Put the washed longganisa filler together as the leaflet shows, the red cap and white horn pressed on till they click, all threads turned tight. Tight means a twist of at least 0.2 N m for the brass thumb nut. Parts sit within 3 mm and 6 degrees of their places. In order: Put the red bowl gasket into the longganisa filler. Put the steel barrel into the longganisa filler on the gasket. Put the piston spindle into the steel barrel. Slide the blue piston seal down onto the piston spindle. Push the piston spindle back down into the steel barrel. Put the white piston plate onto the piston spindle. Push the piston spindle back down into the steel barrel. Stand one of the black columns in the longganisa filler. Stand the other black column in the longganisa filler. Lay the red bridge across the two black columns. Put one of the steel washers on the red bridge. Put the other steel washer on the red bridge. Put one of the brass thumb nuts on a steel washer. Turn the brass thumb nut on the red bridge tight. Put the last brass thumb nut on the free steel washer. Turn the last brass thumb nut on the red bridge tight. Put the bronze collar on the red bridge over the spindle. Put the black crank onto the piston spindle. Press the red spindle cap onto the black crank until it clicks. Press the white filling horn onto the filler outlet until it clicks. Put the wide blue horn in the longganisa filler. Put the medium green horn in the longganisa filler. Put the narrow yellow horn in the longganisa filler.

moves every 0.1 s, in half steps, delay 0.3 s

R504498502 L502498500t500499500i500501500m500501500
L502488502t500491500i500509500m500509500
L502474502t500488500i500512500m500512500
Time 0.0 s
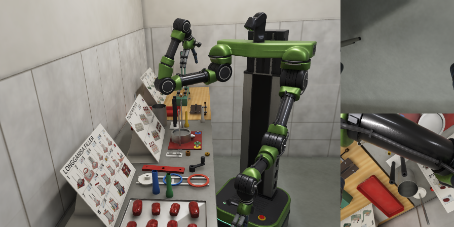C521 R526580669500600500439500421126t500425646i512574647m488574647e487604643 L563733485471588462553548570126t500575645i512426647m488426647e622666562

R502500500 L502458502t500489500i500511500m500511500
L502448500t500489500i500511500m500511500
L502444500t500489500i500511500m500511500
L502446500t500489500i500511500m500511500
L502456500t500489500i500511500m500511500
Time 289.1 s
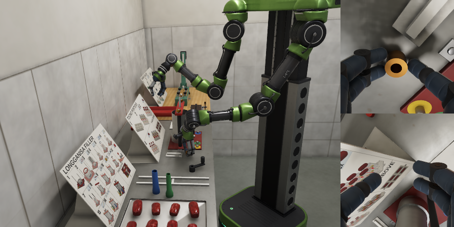C521 R471629680476597499575519563038t500472645i512527647m488527647e567626672 L515688589500600501460499592023t500521645i512480647m488480646e607617573

Lt500498499i500502499m500502499
Lt500494498i500504498m500504498
Li500503498
Lm500503499
L502492500t500495498
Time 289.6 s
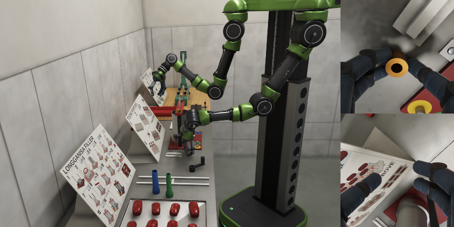C521 R471629680476597499575519563038t500472645i512527647m488527647e567626672 L515688589500600501460500592017t500518645i512485647m488484646e607617573

L502484500
L502478500
L502478500t500496499i500504499
L504482500m500504499
Lt500495499i500505499
Lt500494498i500505498m500505498
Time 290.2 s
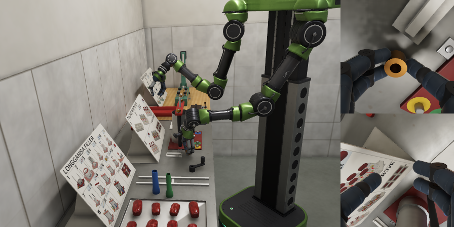C521 R471629680476597499575519563038t500472645i512527647m488527647e567626672 L515685589500600501460499592017t500517645i512484647m488483646e608617573

hold
hold
L512478506
L524454514500502500500
L534416529500506500500
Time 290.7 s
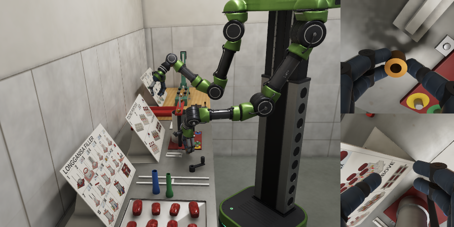C521 R471629680476597499575519563038t500472645i512527647m488527647e567626672 L515684589500600501460500592016t500517645i512484646m488484646e608618573

L539384543500508500500
L535362555498510500500
L529350564498510500500
L517346572500512498500
L507346578500512498500
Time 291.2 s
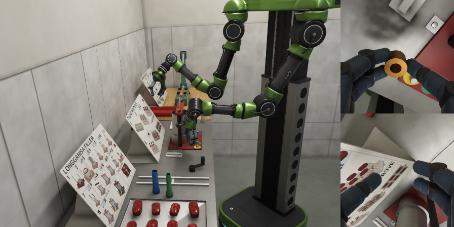C521 R471629680476597499575519563038t500472645i512527647m488527647e567626672 L519671594500600501463499593016t500517645i512484646m488484646e612620575

L497348584500514498500
L487350588500514498500
L477354592500514498500
L467360594500514498500
L459368593500514498500
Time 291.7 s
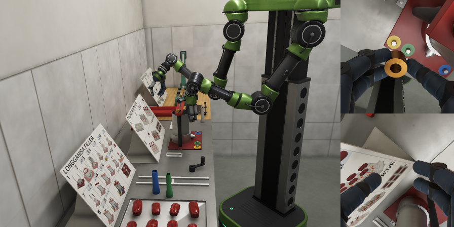C521 R471629680477597499575519563038t500472645i512527647m488527647e567626672 L521642609500600500470500596016t500517645i512484646m488484646e608617580

L453378591500514500500
L451398581500514500500
L453422569500512500500
L465464547502510500500
L480498530
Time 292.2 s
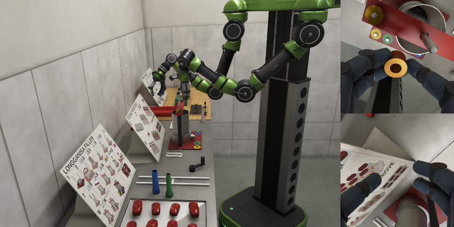C521 R471629681477597499575519563038t500472645i512527647m488527647e567626672 L513616627501600499480501598016t500517645i512484646m488484646e591604590

L492514512
L498512504500502502500
L502504500
hold
hold
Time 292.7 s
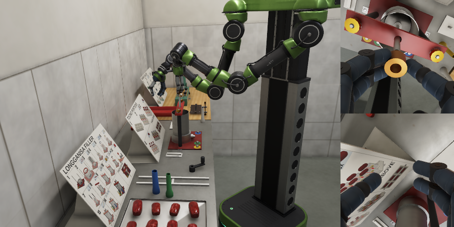C521 R471629680477597499575519563038t500472645i512527647m488527647e567626672 L507611635502600500485500599016t500517645i512484646m488484646e583594595

L504508500
L506518500
L506528500
L506528500
L504526500
L504522500
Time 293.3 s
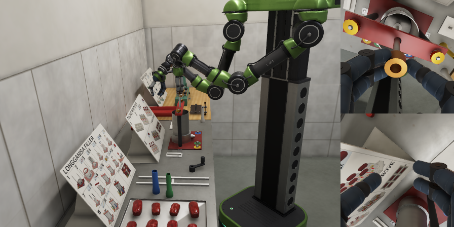C521 R471629681477597499575519563038t500472645i512527647m488527647e567626672 L507613635501600499486501599016t500517645i512484646m488484646e584595595

L504524500
L504528500
L504540500502500500500
L504550498
L504556498
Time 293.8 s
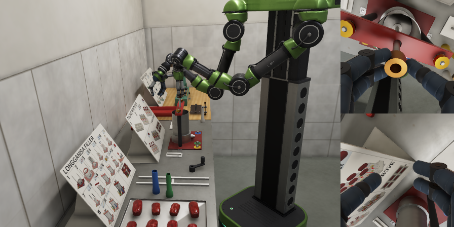C521 R471629681476597499575519563038t500472645i512527647m488527647e567626672 L507618635501600499485501599016t500517645i512484646m488484646e585597595

L502558498
L504550500
L504538500
L504520500500500502500
hold
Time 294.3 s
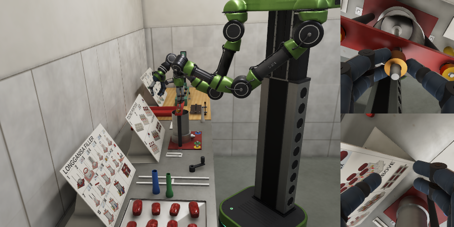C521 R471629680476597499575519563038t500472645i512527647m488527647e567626672 L508628635501600500486500599016t500517645i512484646m488484646e588600594

hold
hold
hold
hold
L504500498
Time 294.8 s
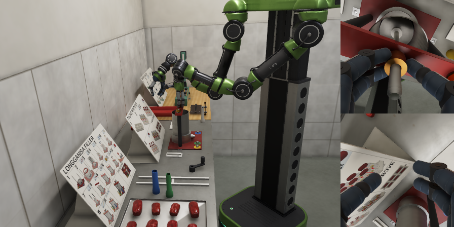C521 R471629680476597499575519563038t500472645i512527647m488527647e567626672 L508633635501600500485500599016t500517645i512484646m488484646e589601593

hold
hold
Lt500497499i500502499m500502499
Lt500499500i500500501m500500501
Lt500501500i500498500m500498500
Lt500503500i500497500m500497500
Lt500504500i500496500m500496500
Lt500507500i500492500m500493500
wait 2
Li500498500
hold
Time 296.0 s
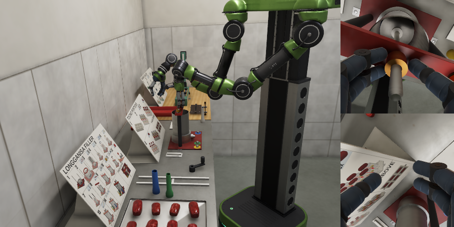C521 R471629680477597499575519563038t500472645i512527647m488527647e567626672 L508633635501600500485500599030t500524645i512477647m488477646e590601593

L502488498
L502468498
L502438498t500503500i500497500m500497500
L504404496
L512390476500504500500m500497500
L525398440500508500500
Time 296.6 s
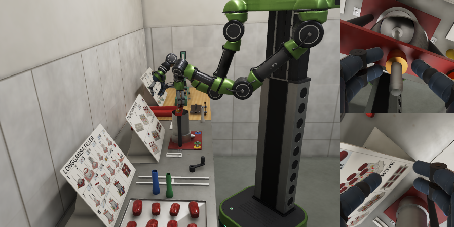C521 R471629680476597499575519563038t500472645i512527647m488527647e567626672 L508631635501600500485500599034t500526645i512475647m488475646e589601593

L533442404500514500500
L536496379500516500500
L532546368500516500500
L526580368500516498500
L518596372498514498500
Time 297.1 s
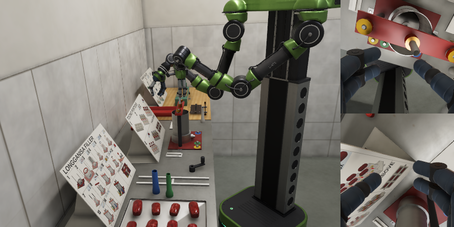C521 R471629681477597499575519563038t500472645i512527647m488527647e567626672 L511614626500600500490500599040t500529645i512472647m488472646e586599591

L514604376498514500500
L510608378498514500500
L508608378500514500500
L506608378500516500500
L504608378500516500500
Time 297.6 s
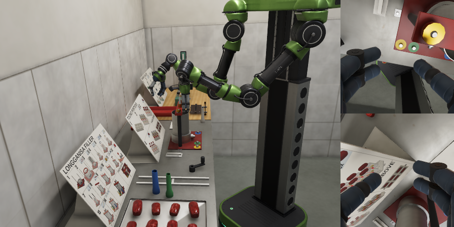C521 R471629680476597499575519563038t500472645i512527647m488527647e567626672 L514630601500600500500500600040t500529645i512472647m488472646e593607579

L504606376500516502500
L506604374500516502500
L508598374500516502500
L512588376498516500500
L516574386498516500500
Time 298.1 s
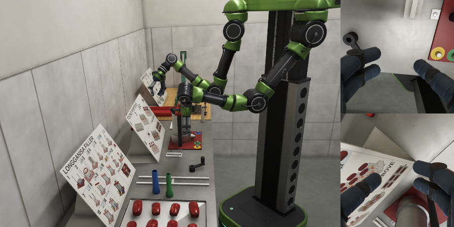C521 R471629680476597499575519563038t500472645i512527647m488527647e567626672 L515651576500600500511499599040t500529645i512472647m488472646e597611569

L518560400498516500500
L519552424500514502500
L515550452500510502500
L510540474
L506526488498504500500
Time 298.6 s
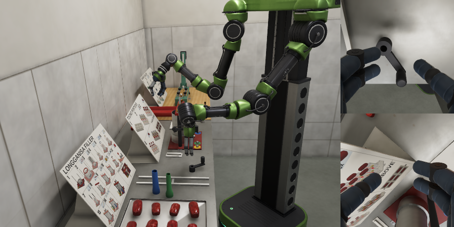C521 R471629680476597499575519563038t500472645i512527647m488527647e567626672 L517668554500600500522500598040t500529645i512472647m488472646e597609559

hold
hold
hold
hold
L504516500
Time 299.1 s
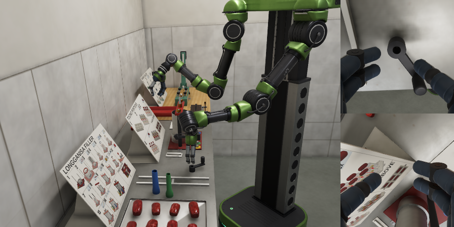C521 R471629681476597499575519563038t500472645i512527647m488527647e567626672 L518674549500600500526500597040t500529645i512472647m488472646e596608557

L502534500500498502500
L502552500
L502558500
L504554500
L504544500
L504526500
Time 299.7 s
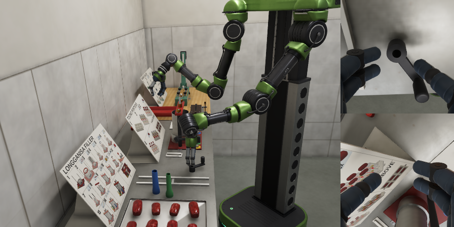C521 R471629680476597499575519563038t500472645i512527647m488527647e567626672 L518678549500600500525500597040t500529645i512472647m488472646e596607557

hold
hold
L502500500t500496500i500504500m500504500
Lt500495500i500505500m500505500
Li500505500
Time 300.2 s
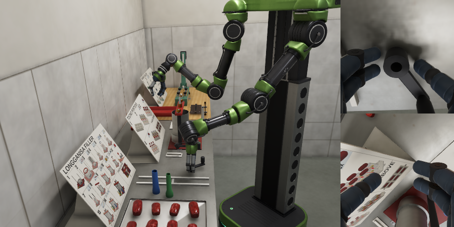C521 R471629680476597499575519563038t500472645i512527647m488527647e567626672 L518687549500600500525500597040t500529645i512472647m488472646e594606556

Lt500495500i500505500m500504500
Lt500495500i500505500m500504500
L504498500t500495500i500505500m500504500
Lt500495500i500505500m500504500
Lt500501500i500501500m500505500
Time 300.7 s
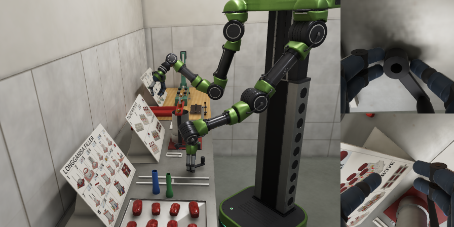C521 R471629680476597499575519563038t500472645i512527647m488527647e567626672 L518687549499600500525500597030t500524645i512477647m488477646e594606556

Lt500497499i500503499m500502500
Lt500492497i500506498m500505498
Lt500486495i500509497m500507497
Lt500486495i500510497m500509497
hold
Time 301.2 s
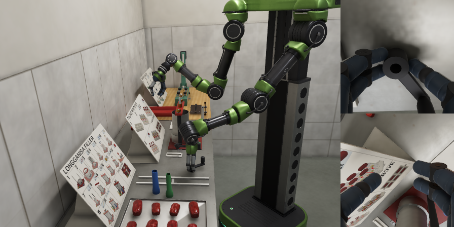C521 R471629680476597499575519563038t500472645i512527647m488527647e567626672 L518687549499600500525500597024t500521646i512481647m488481647e594606556

L502492500i500511496m500510497
L502484500t500489496
L502478500
L502478500
L502482500
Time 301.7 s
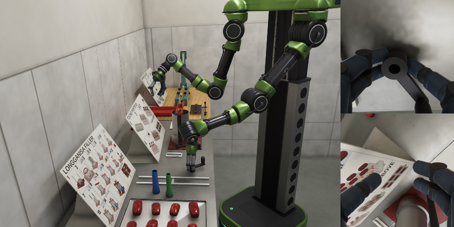C521 R471629680476597499575519563038t500472645i512527647m488527647e567626672 L518687549499600500525500597021t500518645i512481647m488480646e594606556

hold
hold
hold
hold
hold
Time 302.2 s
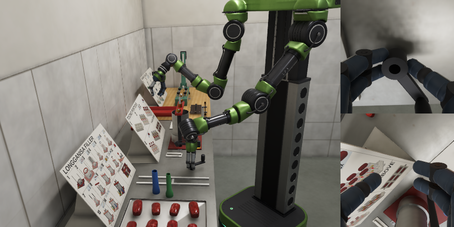C521 R471629681476597499575519563038t500472645i512527647m488527647e567626672 L518684549499600500525501597020t500519645i512482646m488480646e595607556

hold
hold
L502496500
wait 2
L500478510500496500500
L498454522500490500500
L495422546500480498500
L497398566500472498500
L499380586500468498500
L502374600500464498500
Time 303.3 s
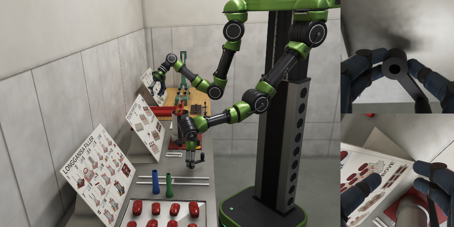C521 R471629680477597499575519563038t500472645i512527647m488527647e567626672 L517681551499600500523501597020t500519645i512482646m488480646e595607557

L502374610500462498500
L502378614500462498500
L502382618500460498500
L500386622502460498500
L498388626502458500500
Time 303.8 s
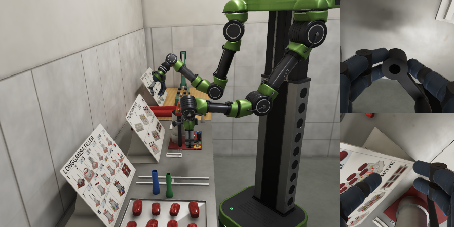C521 R471629681477597499575519563038t500472645i512527647m488527647e567626672 L516659567501600499502501600020t500519645i512482646m488480646e601613564

L496390628502458500500
L494394630500458500500
L490396632500458498500
L486398634500458498500
L482402634502458498500
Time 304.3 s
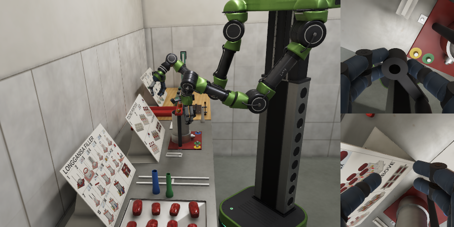C521 R471629680477597499575519563038t500472645i512527647m488527647e567626672 L515637591502600499475501597020t500519645i512482646m488480646e600612574

L478408632502458500500
L476416626502458500500
L476430612500462500500i500510497m500511496
L477448594500466500500
L483480566500476500500
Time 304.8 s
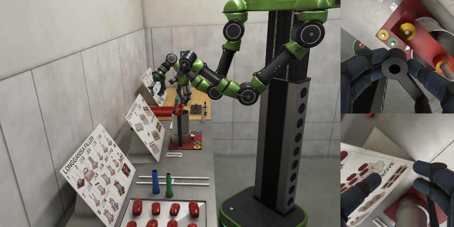C521 R471629681477597499575519563038t500472645i512527647m488527647e567626672 L511616619503600500446502584020t500519645i512482646m488480646e590603589

L489508538
L498518516500492502500
L502514506
hold
hold
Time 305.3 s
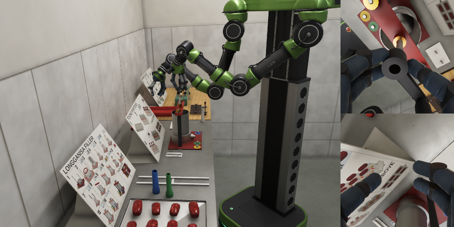C521 R471629681476597499575519563038t500472645i512527647m488527647e567626672 L507609634504600500432503573020t500519645i512482646m488481646e587598597

hold
L504508500
L504518500
L504526500
L504528498
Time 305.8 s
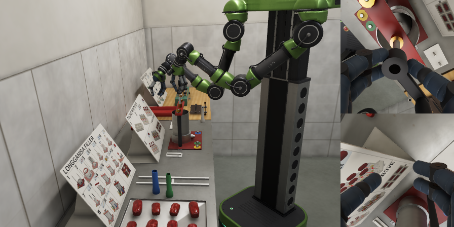C521 R471629681476597499575519563038t500472645i512527647m488527647e567626672 L507611635503600500430502572020t500519645i512482646m488481646e588598597

L504524498
L504522500
L504524500
L504530500
L504538498
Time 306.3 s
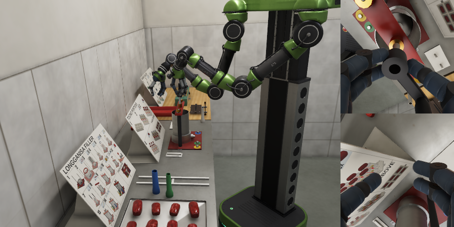C521 R471629680476597499575519563038t500472645i512527647m488527647e567626672 L507616635503600500430502572020t500519645i512482646m488481646e589600597

L504544498
L504540498
L502532500500502502500
L502520500
hold
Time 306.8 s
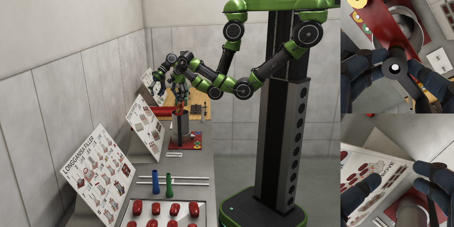C521 R471629681476597499575519563038t500472645i512527647m488527647e567626672 L507623635504600500430502572020t500519645i512482646m488481646e592603596

hold
hold
hold
R518500490502500492500t500502500i500498500m500498500 Lt500495498i500505498m500506498
R534502481502502482500t500506499i500495499m500495499 L504496498t500499500i500501500m500501500
R550502471502502472500t500502500i500498500m500498500 L504480500t500501500i500498500m500498500
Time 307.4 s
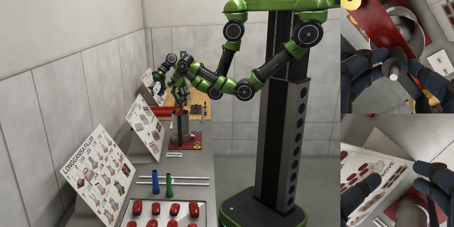C521 R471629681476597499575519563038t500472645i512527647m488527647e567626672 L507627635503600500431502572020t500519645i512482646m488481646e593604595

R559502467500502468500t500507499i500494499m500494499 L502458498500498500500i500499500m500499500
R559502467500502468500t500498501i500501501m500501501 L502430492500496500500t500501500i500498500m500498500
R552504471500502474500 L506414480500490500500t500503500i500497500m500497500
R536502479500502482500 L519426440500480500500t500512500i500489500m500489500
L534450400500472500500t500511500i500490500m500491500
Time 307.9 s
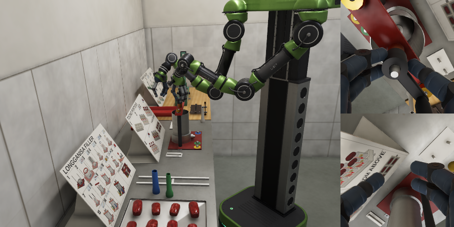C521 R477630677488599500577509563030t500476645i512524646m488524646e567626671 L507624635503600500431502572024t500521645i512480647m488479647e592603596

R510498494i500501500m500501500 L546478367500466500500t500508500
L550490351500466500500
L552498345500466498500
L552502345498466498500
L552504345498468498500
